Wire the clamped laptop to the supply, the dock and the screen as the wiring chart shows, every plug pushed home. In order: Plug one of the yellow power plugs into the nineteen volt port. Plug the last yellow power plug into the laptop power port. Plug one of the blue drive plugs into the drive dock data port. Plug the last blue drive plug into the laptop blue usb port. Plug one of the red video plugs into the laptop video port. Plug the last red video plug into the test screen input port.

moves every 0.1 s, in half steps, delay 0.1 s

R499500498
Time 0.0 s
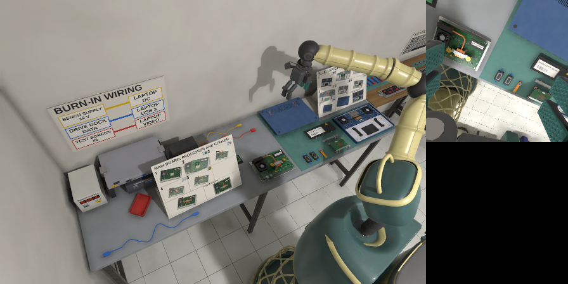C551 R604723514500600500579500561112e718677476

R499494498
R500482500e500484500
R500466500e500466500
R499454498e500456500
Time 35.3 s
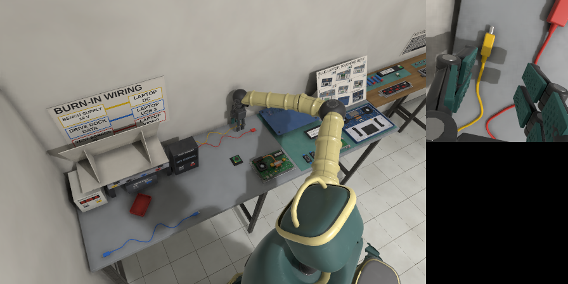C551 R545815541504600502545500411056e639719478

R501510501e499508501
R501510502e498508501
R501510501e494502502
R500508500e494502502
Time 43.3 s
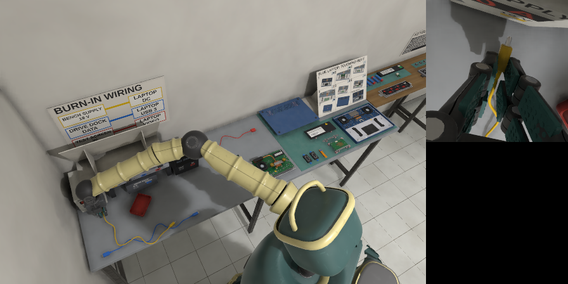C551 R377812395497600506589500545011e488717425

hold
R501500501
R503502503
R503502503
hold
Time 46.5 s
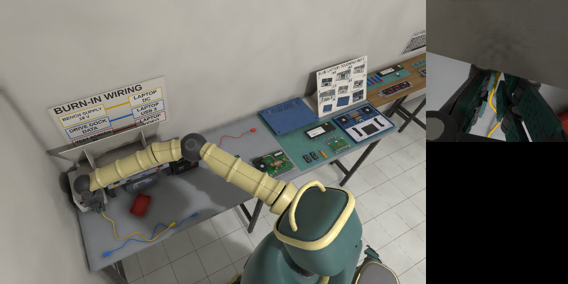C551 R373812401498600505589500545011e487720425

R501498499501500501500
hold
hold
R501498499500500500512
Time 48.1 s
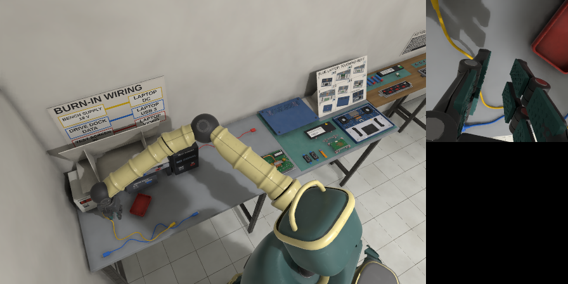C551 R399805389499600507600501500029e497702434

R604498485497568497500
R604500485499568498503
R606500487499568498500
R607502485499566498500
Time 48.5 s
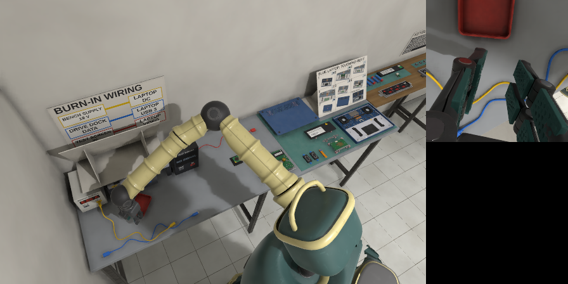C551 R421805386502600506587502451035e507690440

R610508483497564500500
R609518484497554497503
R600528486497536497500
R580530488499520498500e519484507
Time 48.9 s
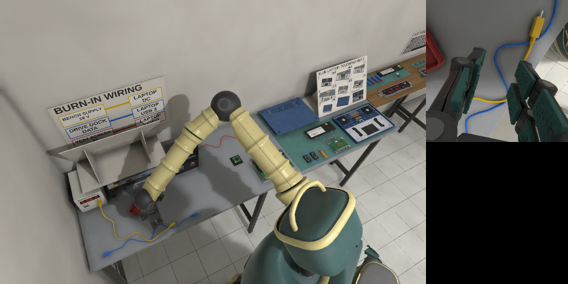C551 R444807383504600504560501420038e516681444

R557528492499510498500
R530516495
R513508499
hold
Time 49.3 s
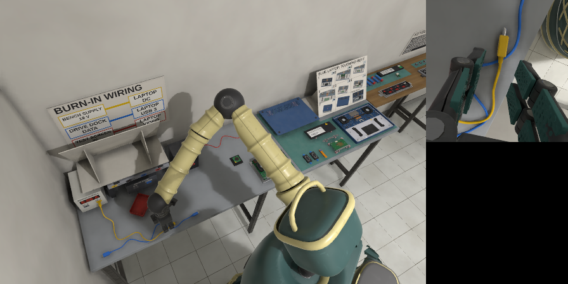C551 R455812381504600503554500416038e519679446

hold
hold
R504508499498490504492
R508516501495482510485
R511524504492478512500
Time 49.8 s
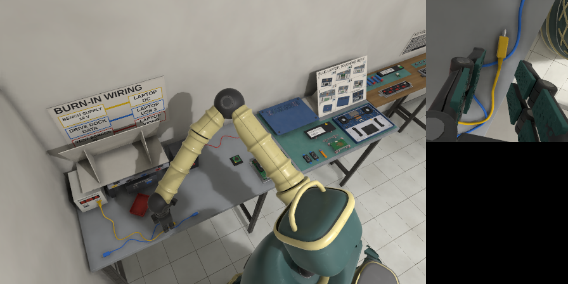C551 R455813381503600502556500417037e520679447

R510530505491480511500
R505530503493488507500
R503524500
R500512497500498500500
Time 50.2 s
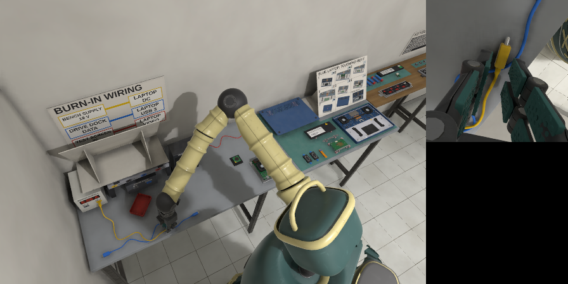C551 R457819382496600496567500425023e523684452

hold
hold
R500500500500500500477
hold
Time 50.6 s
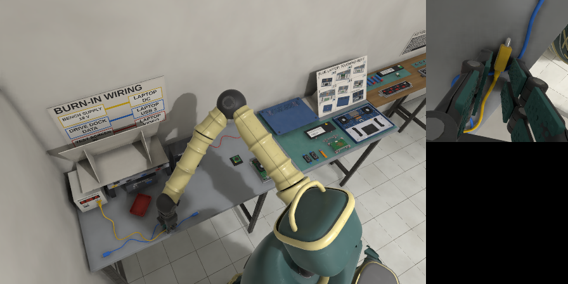C551 R457820382496600496567500426023e522685452

R500500500
hold
hold
hold
R496476501
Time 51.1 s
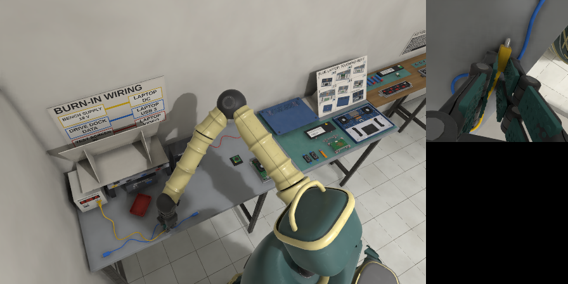C551 R457820382496600496567500426011e522685452

R486452505500496500500
R464432510501482499500
R442426516503466497500
R421438522505448496500
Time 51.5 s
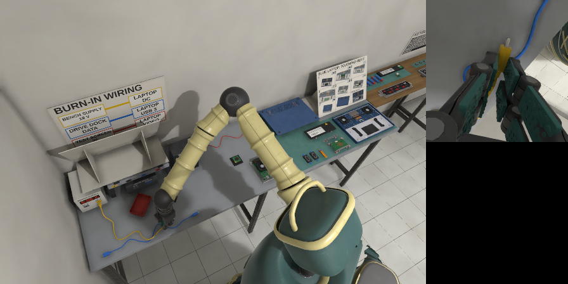C551 R454812383496600496572500430011e525682452

R408456525506436498500
R402466528506432498500
R402468528507432499500
R405468528508432501500
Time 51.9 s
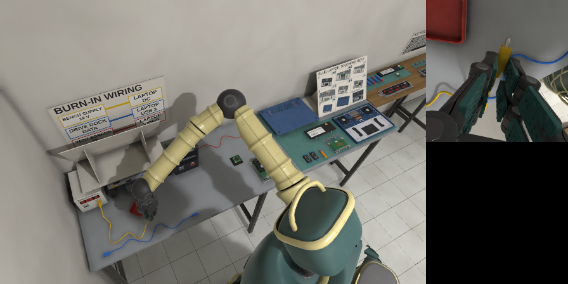C551 R435800389500600499595500468011e521685451

R405466528510432502500
R405468531508432503500
R406470532507436502500
R418482543505450503500
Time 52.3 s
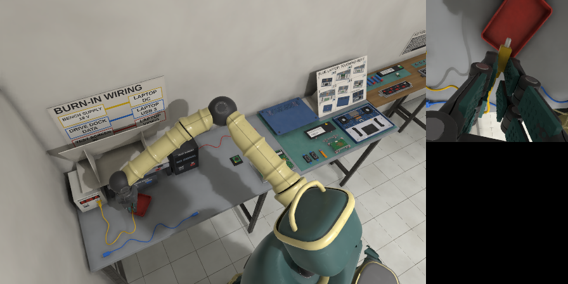C551 R414793395499600504598500518011e513690446

R435496547505466503500
R456506547503482503500
R475508538503494503500
R489506521
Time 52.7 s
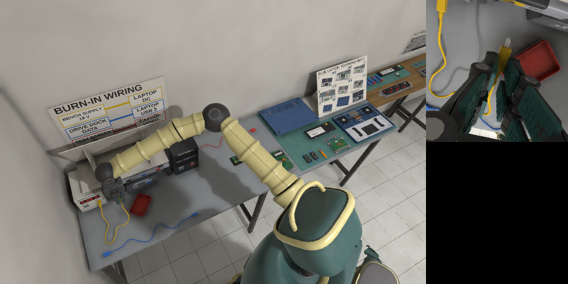C551 R400791405498600506590500544011e508697444

hold
R500500500500500500500
hold
hold
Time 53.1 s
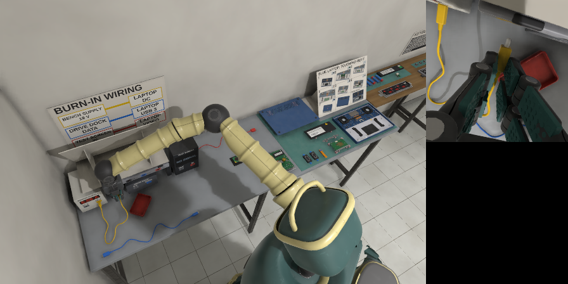C551 R398792407497600506589500545011e507697444

R500500500
R496500501
R491502502
R490502504
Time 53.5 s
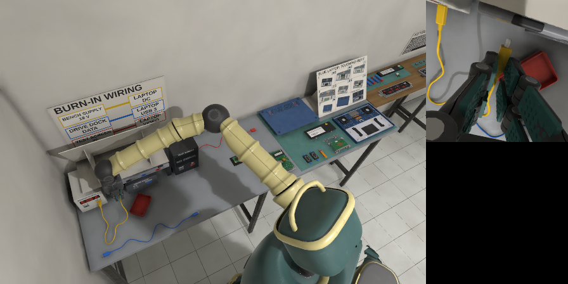C551 R398792408497600506589500545011e507698444

R493500504
R494498505
R494498508
R495500510
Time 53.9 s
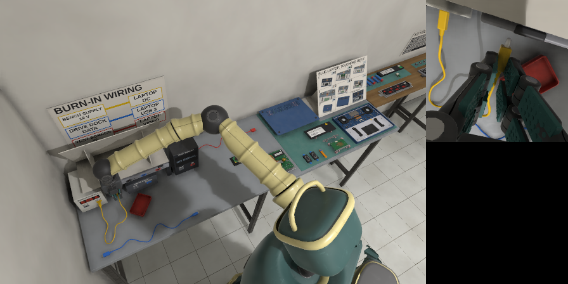C551 R396793409497600506589500545011e506699443

R495500510
R495500510
R495498512
R493498514
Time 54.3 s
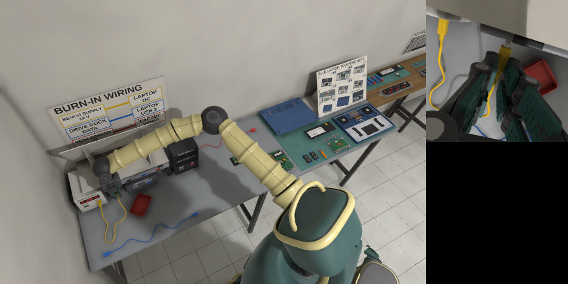C551 R395793410497600505589500545011e506700443

R493498517
R492498518
R490498522
R498502501500500500500
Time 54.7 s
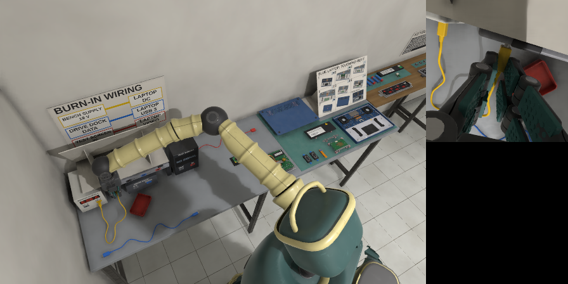C551 R395793411498600504589500545011e506701443

R502502499501500502500
hold
R503502497501500499500
R502500496
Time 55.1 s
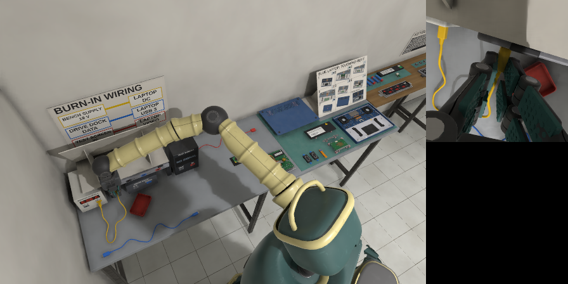C551 R394793412497600505589501545011e506700444

hold
R502500496500500500500
R503500495501500501500
hold
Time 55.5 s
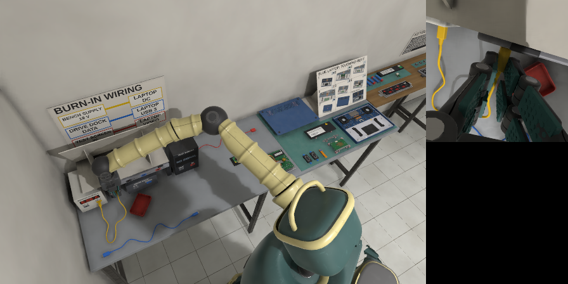C551 R394793412497600506589500545011e506700443

R503498492
hold
hold
R501498499500500500500
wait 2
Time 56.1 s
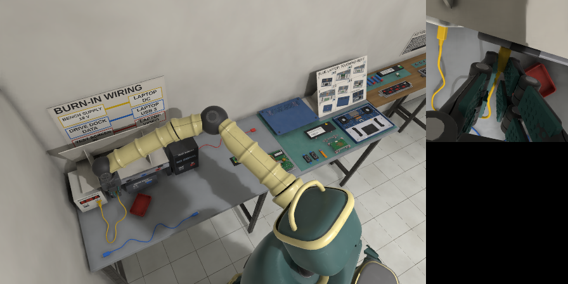C551 R394793412496600507589500545011e506700443

hold
R500500500
hold
hold
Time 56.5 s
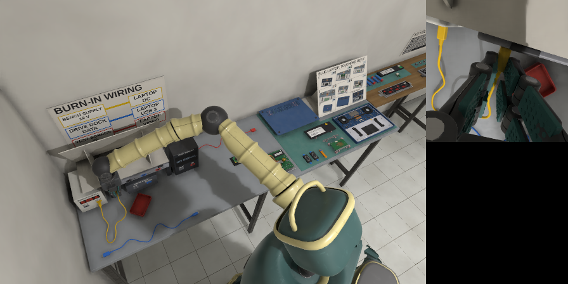C551 R394793412496600507589500545011e506700443

hold
R500500500500500500512
hold
hold
hold
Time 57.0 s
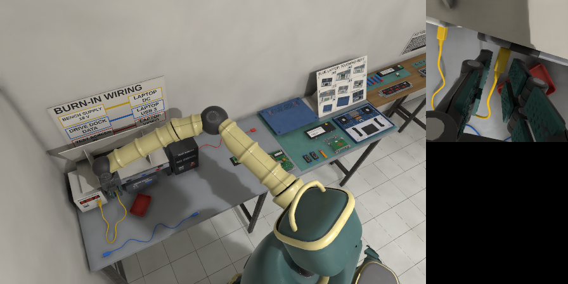C551 R394793412496600507589500545023e506700443

R500498497
R510486481
R524470460500502500500
R554462452500518500503
R585464454499538499505
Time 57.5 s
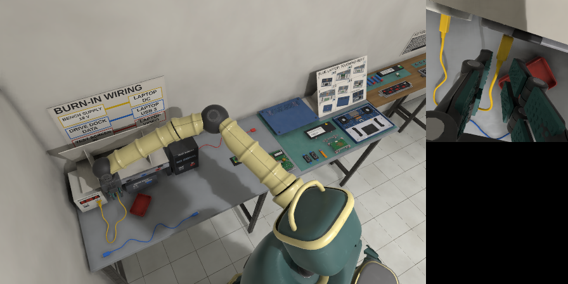C551 R397790408496600507590500545023e507697443

R611478469499556499500
R624492484499570499503
R628498491499574499500
R630500490497576497503
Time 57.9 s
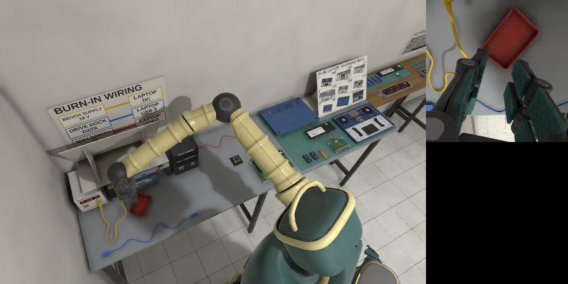C551 R419785401499600508600501508031e519685449

R631500488497578497500e570450521
R631500491497578497500e571448517
R632504490499574496500e571454517
R630514490499570496504
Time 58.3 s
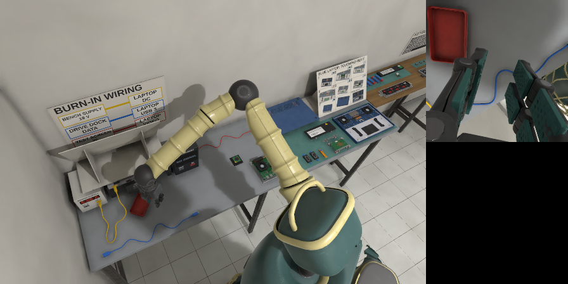C551 R446785398502600506588501453034e535673454

R617540490499560498500
R607566491499548498500
R585588494500528497500
R563596495500512497500
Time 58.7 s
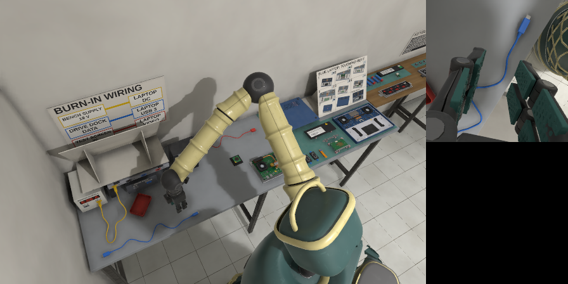C551 R472793396505600504559500419038e546668457

R541584496
R529558496
R516530497
R506510498
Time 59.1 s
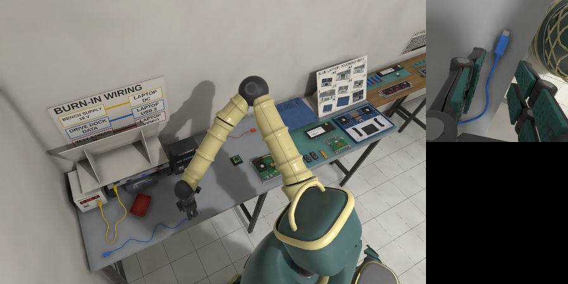C551 R482810396506600504555500416038e543675459

hold
hold
R500514506500504500490
R501530510500508500486
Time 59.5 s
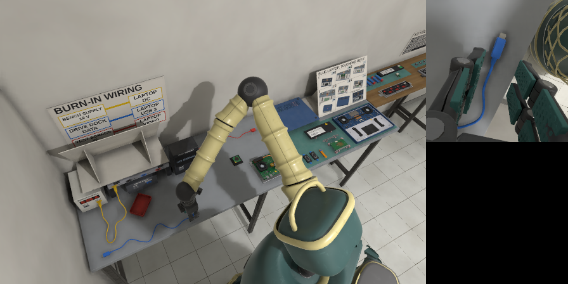C551 R483812395506600504555500416038e542675459

R501540510500508500500
R501536507500506500500
R500528503
R500520500
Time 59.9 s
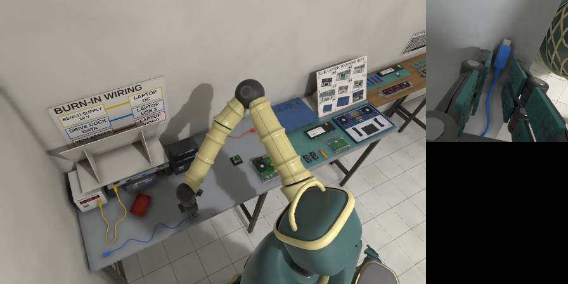C551 R483819397507600503550499413024e540680460

R500510500
R500504500
R500504500500500500476
hold
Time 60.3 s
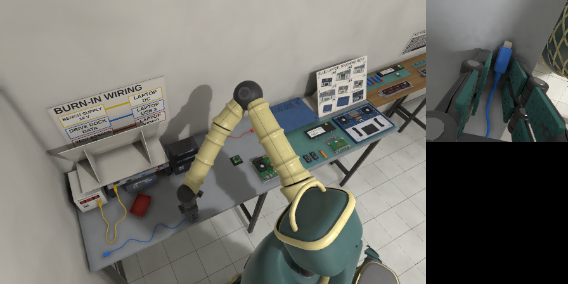C551 R483821397506600503550500413024e538681460

hold
hold
hold
hold
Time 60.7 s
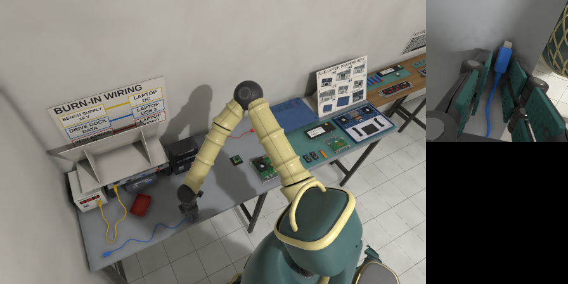C551 R483821397506600503550500413020e539681460

hold
hold
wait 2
R494478502500498500500
R486452505500492500500
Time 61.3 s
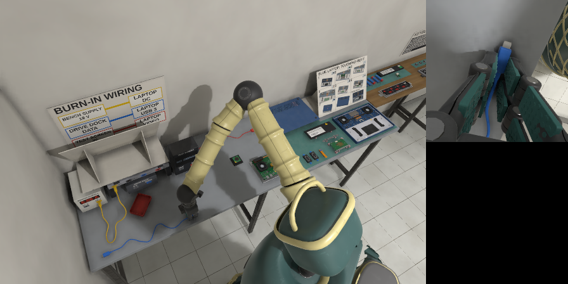C551 R483822397506600503550500413012e538681460

R465440515500472500500
R443446523500452500500
R429468531502436499500
R426492534503428500500
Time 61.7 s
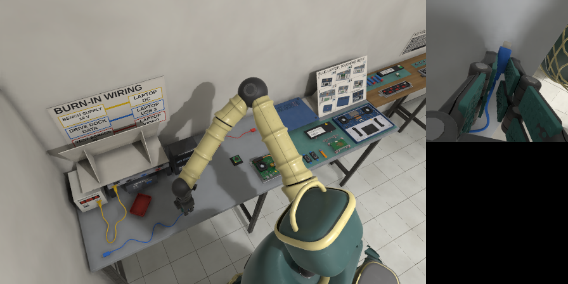C551 R476811401505600504566500425012e542677460

R424502532501426502500
R426500531501426502500
R426500531501426502500
R427502532501426501500
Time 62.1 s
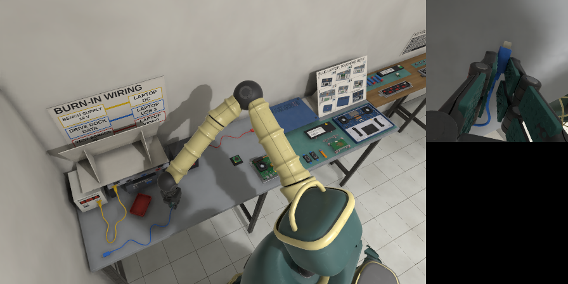C551 R460810408503600507595499470012e538681460

R427502532501426501500
R427502535501428501500
R429506544503440503500
R437512553501454501500
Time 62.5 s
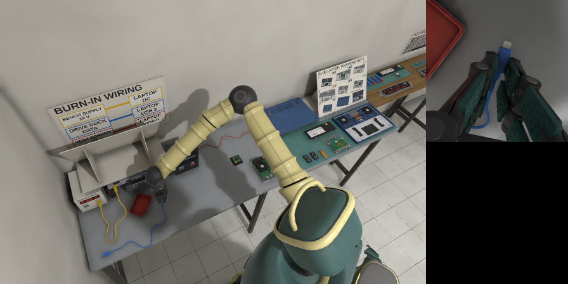C551 R444810415499600507597500525012e533688461

R454514551501474501500
R475514541
R490508522
R498502507
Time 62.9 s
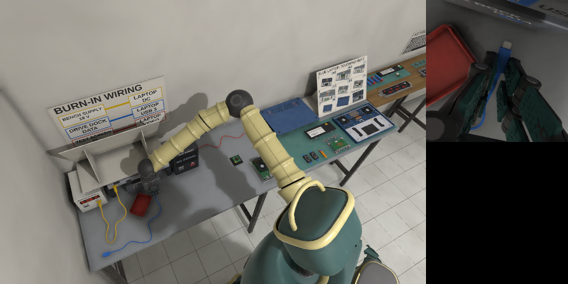C551 R434813426497600507589500545012e531694462

R500498500
hold
hold
R496498501
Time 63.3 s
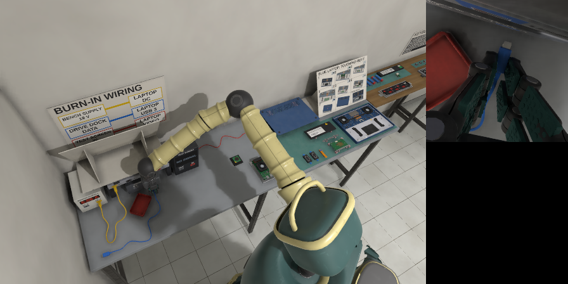C551 R433813427496600508589500545012e531695462

R491498502500498500500
R490498504
R492498507
R494498508
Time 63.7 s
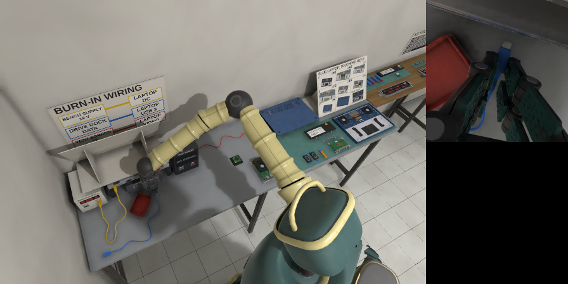C551 R432813427496600507589500546012e531695462

R495500510
R495500510
R495498510
R495498510
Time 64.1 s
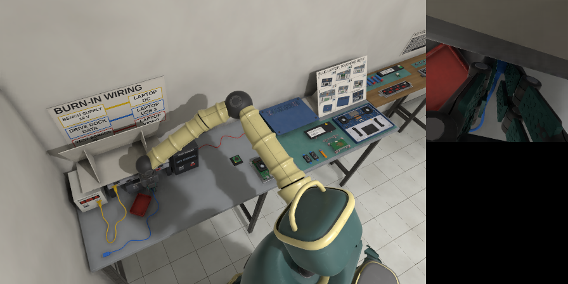C551 R431813429496600507589500546012e531696462

R495498512
R492498515
R492498518
R490498519
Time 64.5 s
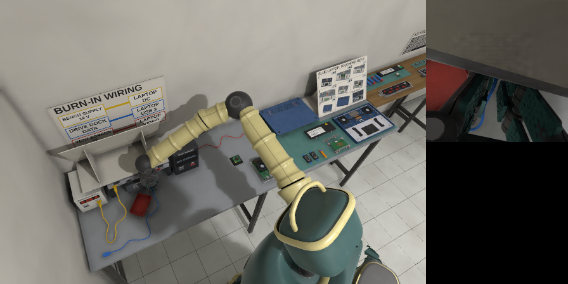C551 R430813430497600506589500546012e531697462

R490498519
R498500501500500500500
R500500500503500503500
hold
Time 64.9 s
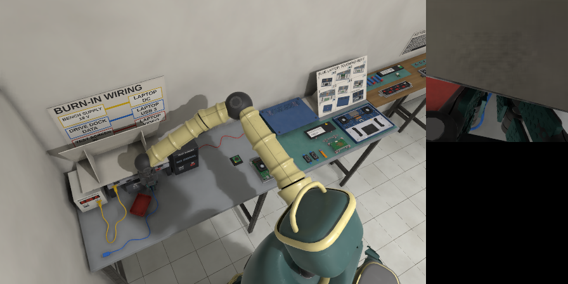C551 R430813431498600505589500546012e531697463

hold
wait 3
R500498500
R501498499
hold
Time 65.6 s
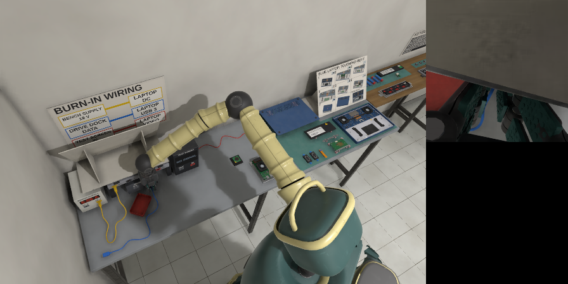C551 R430813431496600506589500546012e531697462

hold
R500498497503500500512
hold
R501498499500500500500
hold
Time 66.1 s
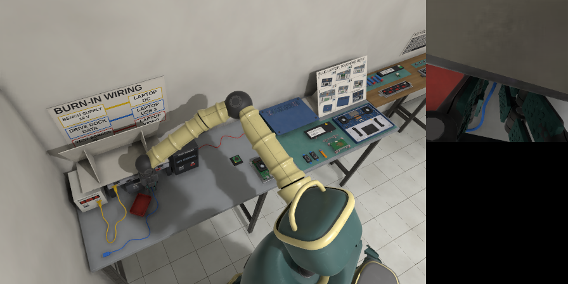C551 R430813430496600508589500546024e531696462

R503488495
R508464482
R511438464500496500500
R511418443500490500500
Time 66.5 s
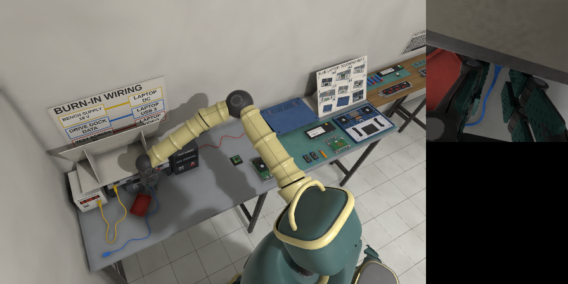C551 R431810429496600507589500546024e532694462

R494426420500472500503
R468456403500448497500
R446484390500432497506
R438498390500426497500
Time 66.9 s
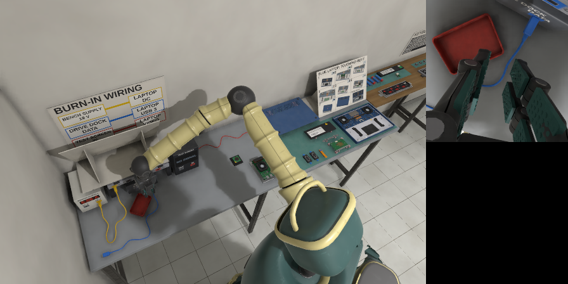C551 R429795413494600506577500564027e530687458

R439500391500426497500
R440502393499426498500
R439502391499426498505
R437502393500426500500
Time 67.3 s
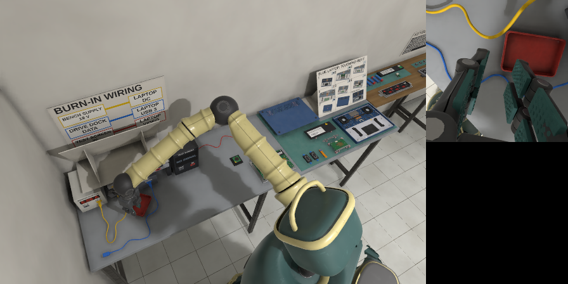C551 R416795390494600503531499595030e513692447

R439510394500430500500
R440526393500436500500
R444548400500450500500
R451566418500470500500
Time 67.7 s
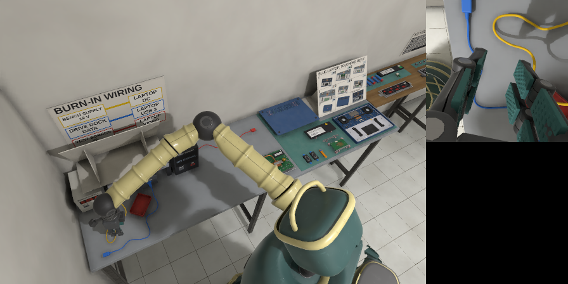C551 R402798366495600500479499598035e497701433

R463568437500484503503
R477554459e468532461
R487534479e483516478
hold
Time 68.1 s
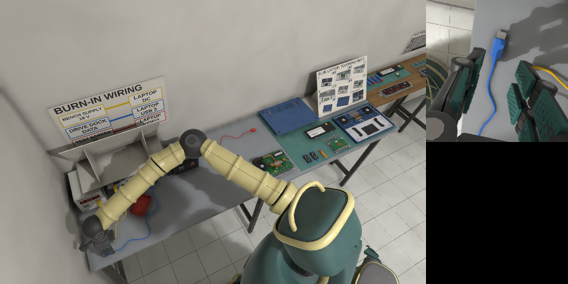C551 R394811352495600499464499593038e486711421

R500502500
hold
R500500500500500500500
hold
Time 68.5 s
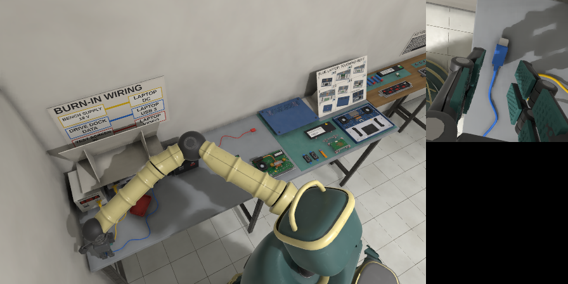C551 R394813351495600499464499593038e485712420

hold
hold
R505522503500498500489
R508544503497496500500
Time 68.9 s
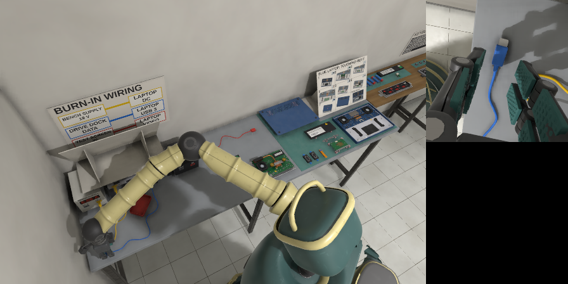C551 R393813351495600499464499593038e485712420

R507546502
R503532503
R502516499
hold
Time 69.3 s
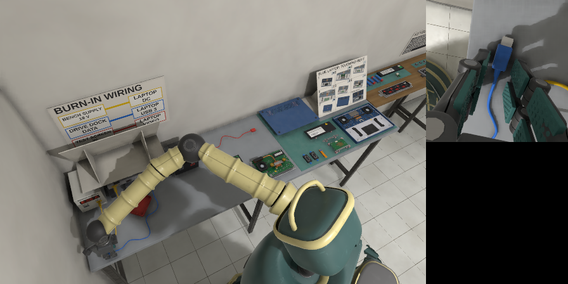C551 R395821352495600498463500593027e485717421

R500502500500500500472
hold
hold
hold
